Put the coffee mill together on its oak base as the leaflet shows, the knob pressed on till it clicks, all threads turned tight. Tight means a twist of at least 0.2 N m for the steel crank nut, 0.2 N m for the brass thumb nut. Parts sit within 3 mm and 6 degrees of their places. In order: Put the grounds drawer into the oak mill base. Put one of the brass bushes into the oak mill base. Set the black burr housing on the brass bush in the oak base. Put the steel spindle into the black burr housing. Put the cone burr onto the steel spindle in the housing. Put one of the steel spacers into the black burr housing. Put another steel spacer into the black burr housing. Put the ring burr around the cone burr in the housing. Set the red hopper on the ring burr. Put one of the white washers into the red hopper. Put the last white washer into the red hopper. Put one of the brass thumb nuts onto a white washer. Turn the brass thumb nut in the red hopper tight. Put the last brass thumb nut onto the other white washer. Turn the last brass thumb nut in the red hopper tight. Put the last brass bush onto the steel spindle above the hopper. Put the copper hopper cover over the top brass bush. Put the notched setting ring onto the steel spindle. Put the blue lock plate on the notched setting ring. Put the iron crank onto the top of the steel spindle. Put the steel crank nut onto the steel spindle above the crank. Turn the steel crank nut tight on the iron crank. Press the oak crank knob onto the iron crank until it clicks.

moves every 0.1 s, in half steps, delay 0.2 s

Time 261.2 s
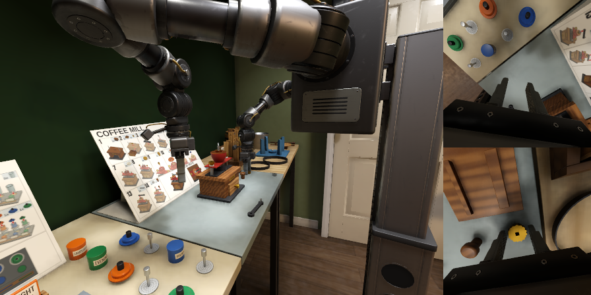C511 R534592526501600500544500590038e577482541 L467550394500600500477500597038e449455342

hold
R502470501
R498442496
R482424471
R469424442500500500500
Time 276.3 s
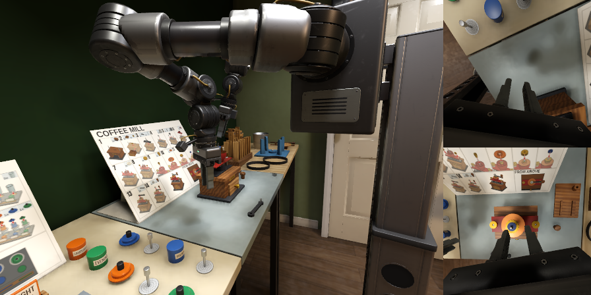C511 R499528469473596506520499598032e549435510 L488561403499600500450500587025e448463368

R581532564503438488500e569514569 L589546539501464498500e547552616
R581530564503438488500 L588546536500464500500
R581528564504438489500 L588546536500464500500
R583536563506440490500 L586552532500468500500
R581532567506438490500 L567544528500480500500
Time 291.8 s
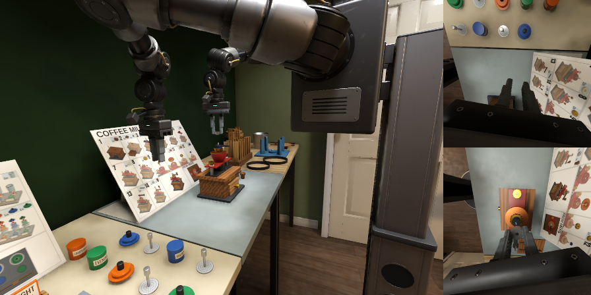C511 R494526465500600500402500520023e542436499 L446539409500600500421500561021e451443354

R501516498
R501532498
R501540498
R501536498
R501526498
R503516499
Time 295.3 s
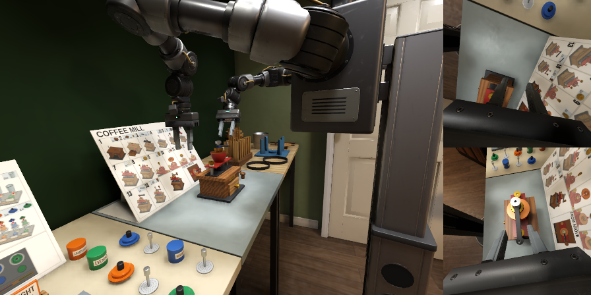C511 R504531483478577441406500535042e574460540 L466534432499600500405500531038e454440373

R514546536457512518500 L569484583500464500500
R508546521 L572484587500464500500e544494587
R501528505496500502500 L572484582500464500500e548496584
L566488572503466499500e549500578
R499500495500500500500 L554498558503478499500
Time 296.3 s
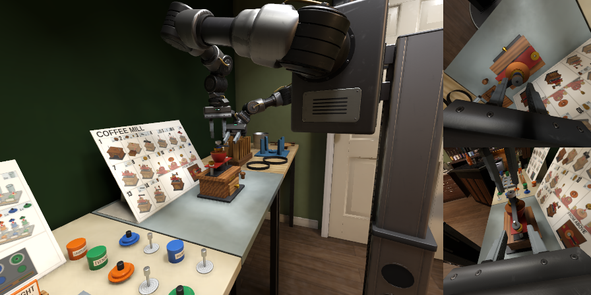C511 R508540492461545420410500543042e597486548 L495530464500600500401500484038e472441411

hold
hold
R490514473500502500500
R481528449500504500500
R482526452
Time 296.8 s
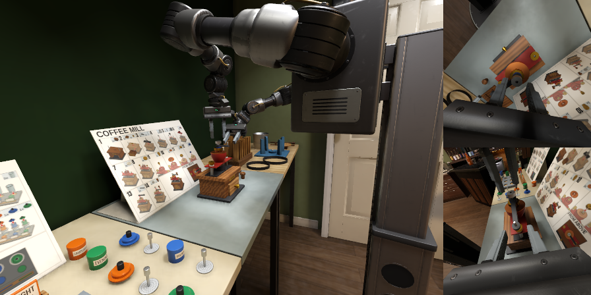C511 R507540491461546420410500543042e597486548 L495530464500600500401500485038e472441411

R488512474
hold
hold
hold
R500500500500500500474
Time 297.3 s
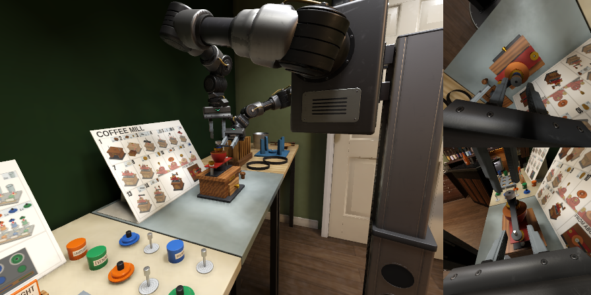C511 R504545483460546420411500545042e593490546 L495530464500600500401500485038e472441411

hold
hold
L500500500
R502500501
hold
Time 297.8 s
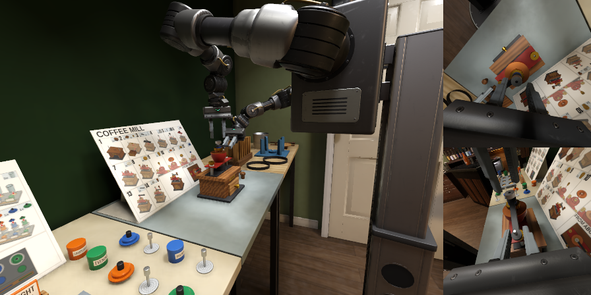C511 R504545483460546420411500545019e593490546 L495530464500600500401500485038e472441411

R502496501
R502488501500500500495
R501480503
R501476503
R501480503
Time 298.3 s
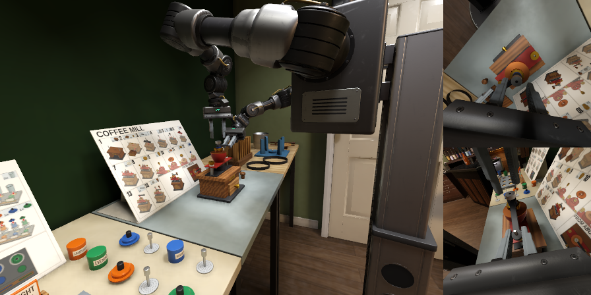C511 R504543483460546421411500545019e594490546 L495530464500600500401500485038e472441411

R500490500500498500500
R500496500
hold
hold
L502518501500522500500
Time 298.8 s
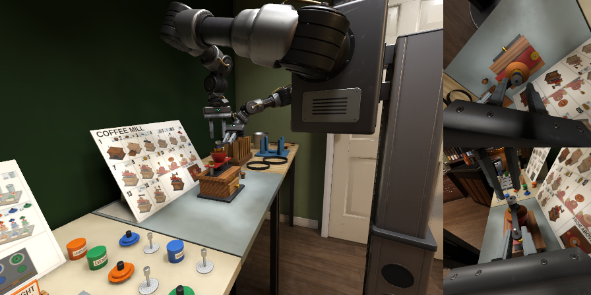C511 R504540484461546420410500544019e594487547 L495530464500600500401500485038e472441411

L501534503500540500500
L499532502500532500500
L499518502500514500477
L500508500
hold
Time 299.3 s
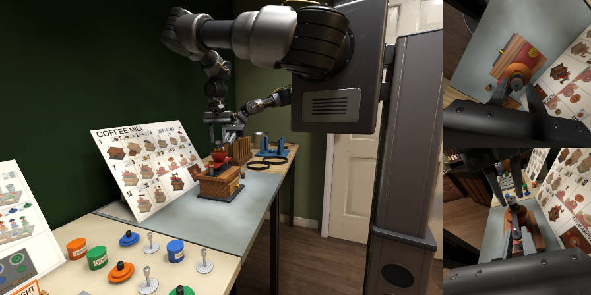C511 R504540484461546420410500544019e594487547 L495535465500600500400500504038e472443412

hold
hold
hold
hold
L500502500500506500500
L501502498500548500500
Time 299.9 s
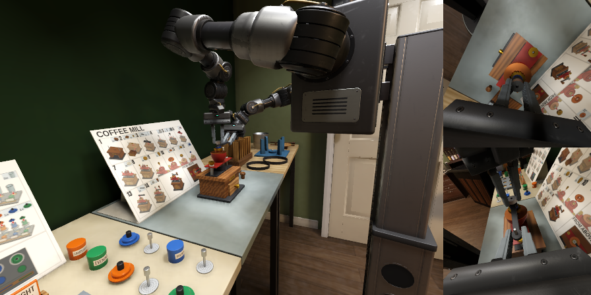C511 R504540484461546420410500544019e594487547 L495536465500600500400500505023e472444412

L501502498500592500500e511476502
L501502498500616500490
L500502500500618500500
L498502499499620502500
L498502499499620502500e519472507
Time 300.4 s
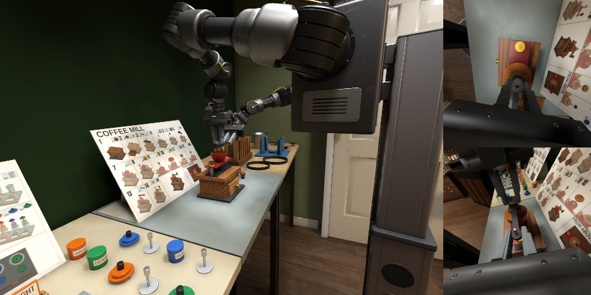C511 R504540484461546420410500544019e594487547 L495536465500600501423500564023e474441412

L498502499499620502500
L498502499500622500500
L497502501500620500500e522472506
L497502501502622501500
L499502502502620501500
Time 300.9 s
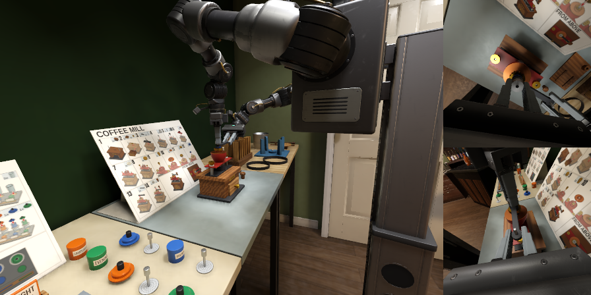C511 R504540484460546420410500545019e594487547 L495536465501600500521500598023e478435413

L499502502502620501500e513488505
L499502502502620501500e508492502
L499502502502620501500e500500500
L499502502502622501500
L501502503501620498500e496504500
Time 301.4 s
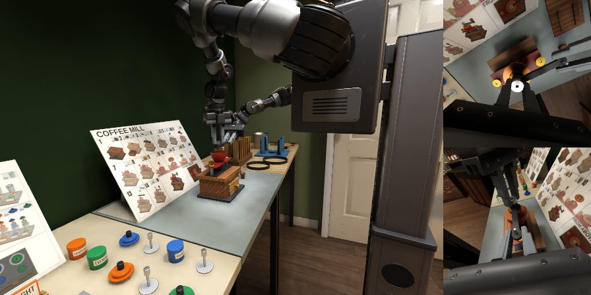C511 R504540484461546420410500544019e594487547 L495536464500600499596500528023e482429415

L501502503501620498500
L501502503500620500500e496506500
L501502503500622500500
L502502501501622498500e497504498
L502502501501622498500e495504497
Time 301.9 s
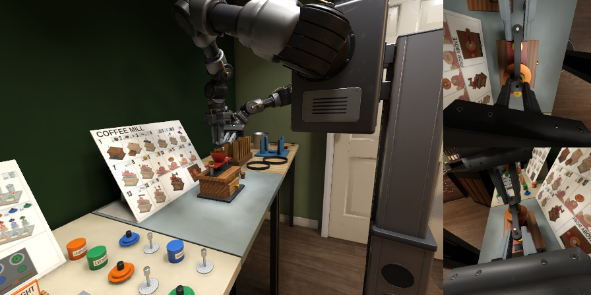C511 R504540484461546420410500544019e594487547 L495536464499600499570500428023e483429415

L502502501500620500500e496506500
L502502501500622500500
L502502501501612498500
L502502501500570500500
L503502499500528500500
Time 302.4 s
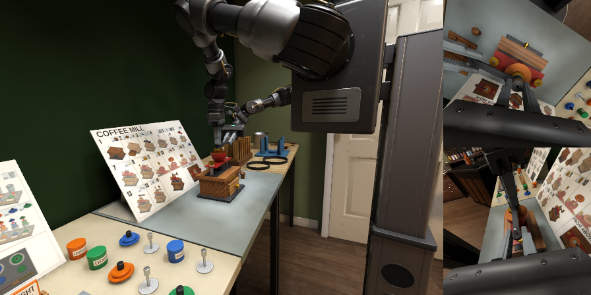C511 R504540484461546420410500544019e594487547 L494536465500600500469500405023e483429415

hold
hold
L502502501498500499510
hold
hold
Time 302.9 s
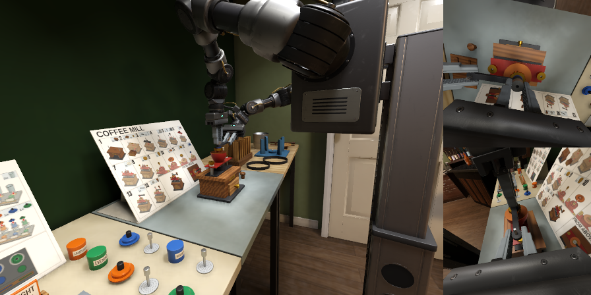C511 R504540484461546420410500544019e594487547 L495536465500600500449500414023e484427415

hold
hold
hold
hold
hold
L501500498500492500500
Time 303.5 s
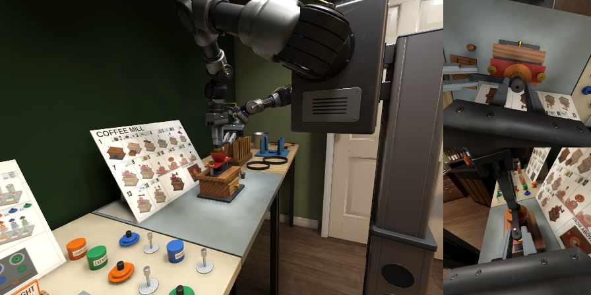C511 R504540484461546420410500544019e594487547 L495537465500600500449500414033e485428416

L501500498502450501500
L500500500502406501500
L500500500500382500500
L500500500500378500500
L500500500500378500500e482520494
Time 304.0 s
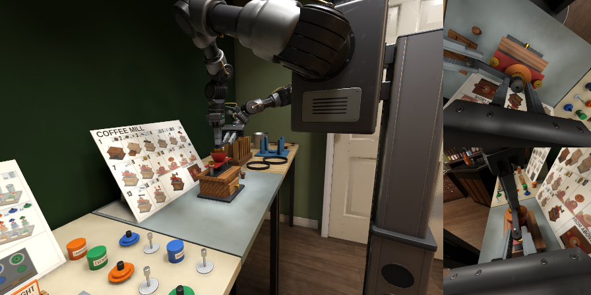C511 R504540484461546420410500544019e594487547 L495537465500600500491500400033e482429415

L500500500500378500500
L500500500500376500500
L500500500500376500500
L500500500500378500500
L500500500502376501500
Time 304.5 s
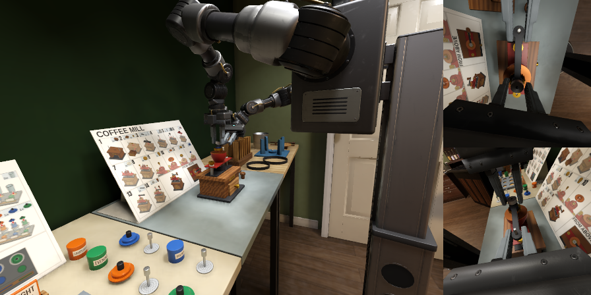C511 R504540484461546420410500544019e594487547 L495537465500600500585500448033e477436413

L500500500500376500500e488522497
L503500499500378500500
L502500501500378500500
L500500500500378500500
L498500499500376500500e498504499
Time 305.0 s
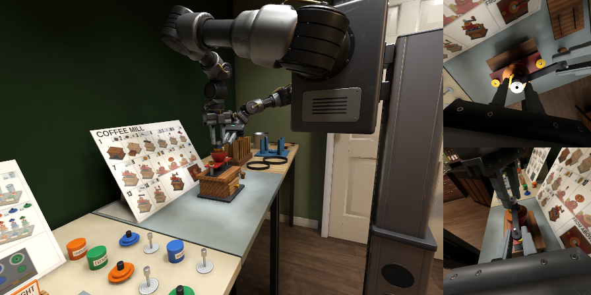C511 R504540484461546420410500544019e594487547 L495537465500600500585500553033e473443412

L501500498500376500500
L503498499500378500500e505494503
L502500501498376499500e502496501
L500500500500378500500e503494502
L500500500500376500500e498502499
